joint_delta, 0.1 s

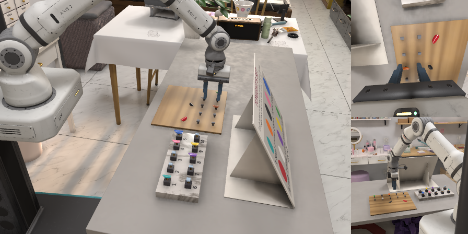R joints -16 50 83 0 46 -67, 661 178 87, 0 0 -100, -99 11 0, 39. Torso joints 543. Base. Camera 606 -848 699, -6 82 -57, 100 9 1

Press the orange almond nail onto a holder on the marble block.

R480546435500519524500 B500500500
